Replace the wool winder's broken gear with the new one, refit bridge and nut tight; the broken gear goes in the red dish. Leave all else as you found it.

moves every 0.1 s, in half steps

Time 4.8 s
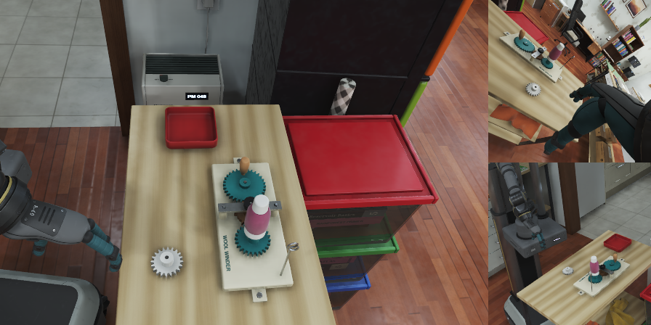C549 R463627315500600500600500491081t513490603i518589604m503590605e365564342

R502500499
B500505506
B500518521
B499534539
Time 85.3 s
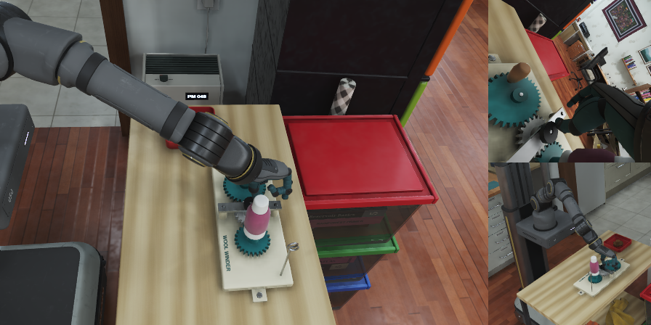C549 R532652358516598488592490538015t514523603i512566606m505536562e428589373

R467504491t494489501
R470500509t498489501
R473500521500496500500t501491501
R476500514499478506500t503494500
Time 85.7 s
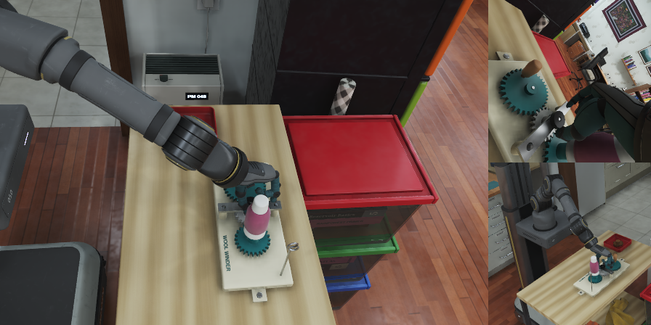C549 R526653358517598488591489539028t507511604i512566606m505536562e425584372

R474500501498462511500t504497500
R482500491500468510500t504500500
Rt503504500
R499500498501496502500
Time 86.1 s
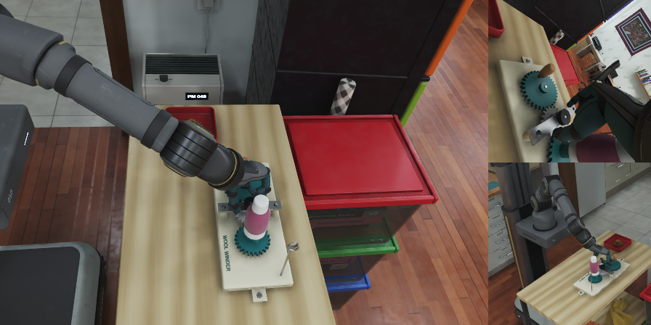C549 R523653359514599490583494555030t511509604i512566606m505536562e425585369

hold
Rt501502500
R499498498498496501500
R501500494497476507500
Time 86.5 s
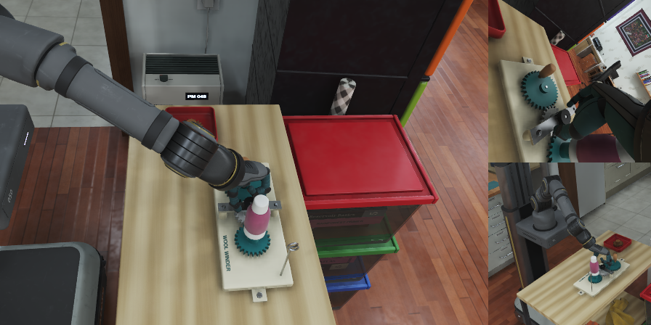C549 R523653359513599490583494556026t512512604i512566606m505536562e425585369

R501500492498456511500
R501504492499460513500
R499502496500478507500
R499500498
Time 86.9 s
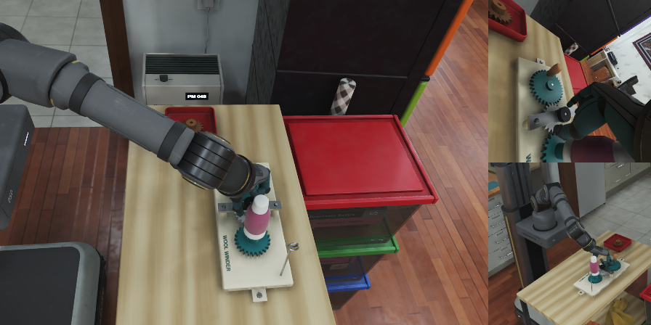C549 R523653357509599491569500572026t513513604i512566606m505536562e430593365

R500498500500498500500
hold
R500500500
hold
Rt500502500i500497500
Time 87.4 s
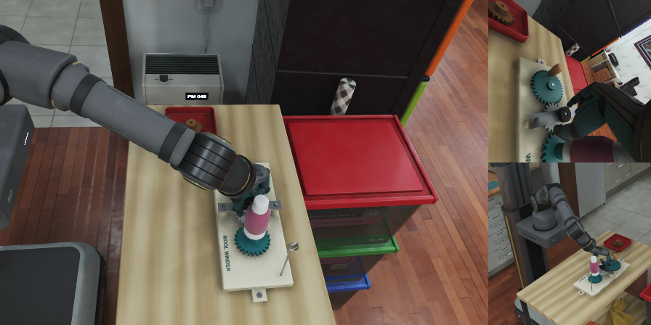C549 R523653357509599491568500573026t513513604i512566606m505536562e430593365

Rt500505500i500494500
hold
Rt500504500i500494500
Rt500504500i500494500
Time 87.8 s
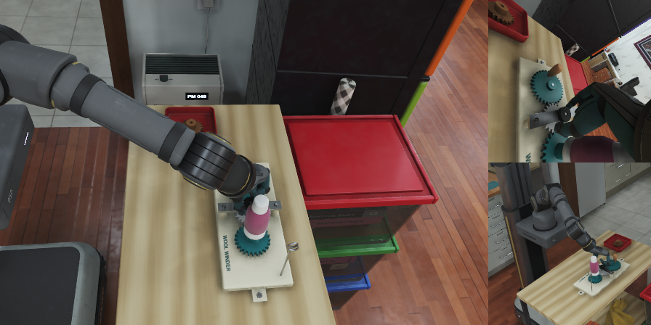C549 R523653357509599491568500573018t513517604i513559606m506536562e430593365

Rt500504500i500494500
Rt500504500i500494500
Rt500504500i500499499
Rt500504500
Rt500504500
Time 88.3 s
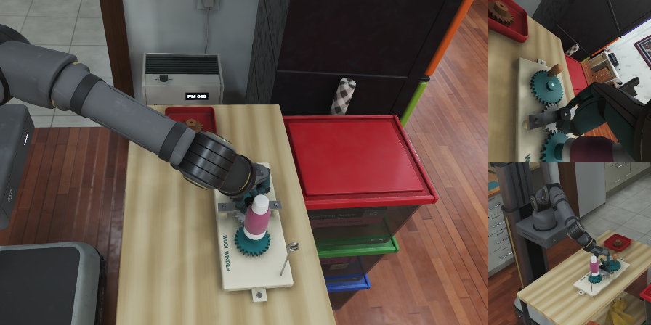C549 R523653358509599491568500573012t513522604i512557606m506536562e430593365

R499498498500504500500t500499500
R500498500500530500500t500506498i501491498
R501498502500558500500t501513496i503483496m500500498
R501498502500578500500t502519493i504479493m500500497
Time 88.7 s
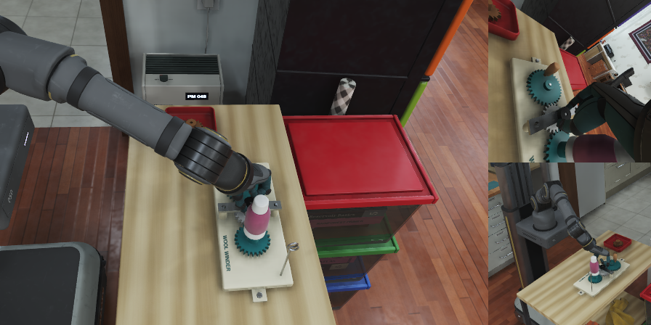C549 R523653358507599490579500561010t512523604i513556605m506536562e428589368

R500498500500584500500t503519494
R500500500500586500500t505520494m500500497e486478578
R499500498500586500500t508520494m500500497
R500500497498586501500t510520493i499482493
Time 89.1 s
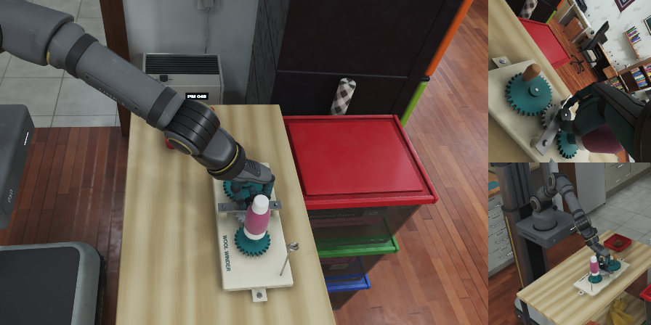C549 R523653358501599489599500512008t506524604i517554605m506536558e425584381

R500500497498580501500t512519493m500500497
R500500497497556500500
R500498503t512518494i502482494m500500498
hold
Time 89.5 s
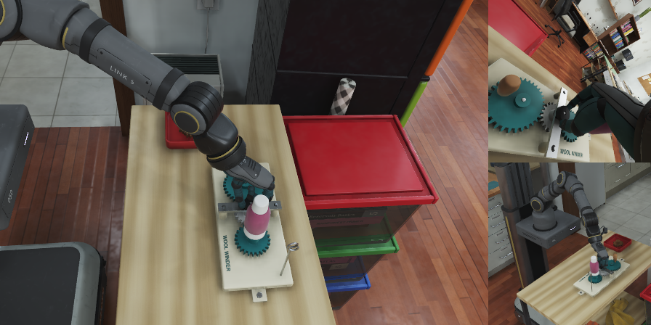C549 R523653357497599489597500475008t508526603i513554605m506536555e426588392

Rm500501498
hold
Rt509514496i501486496
Rt503505499i500495499m500499501
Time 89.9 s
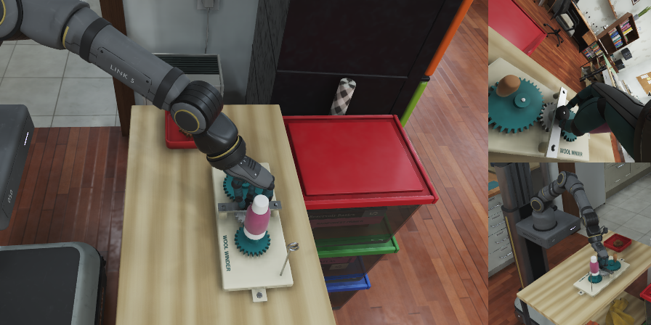C549 R523653357497599488597500474009t509525604i513555605m506537553e426588392

Rt500499500i500501500
Rt500499500
R501498504t501498500i500501500
R501488502t501498500i500501500
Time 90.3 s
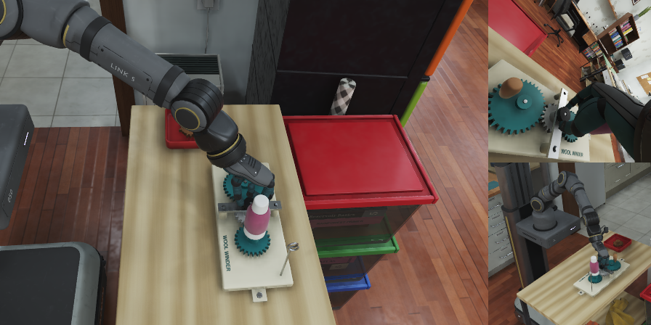C549 R523653358497599488597500474012t508522604i513557605m506536554e426588392

R498474501t502494500i501505500m500500501
R486454500503496500500t503487500i500512500m500500505
R468438503504488499500t504484501i500516500
R439428503507476500500i499511500m500500505
